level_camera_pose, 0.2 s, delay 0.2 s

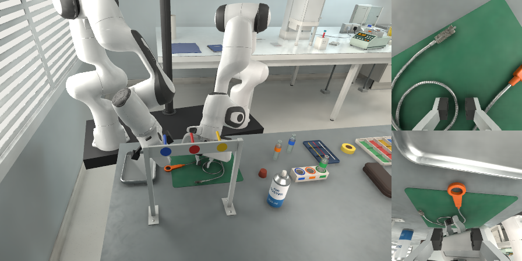R -92 580 674, 44 89 12, -28 0 96, 35. L 49 646 697, -18 88 -45, -93 0 37, 21. Camera 663, 2 57 82, 100 -3 0
R477645418544589512472500596035 L512662424482588455407500537021

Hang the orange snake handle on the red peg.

R478645419 L512661424482588455407500537000
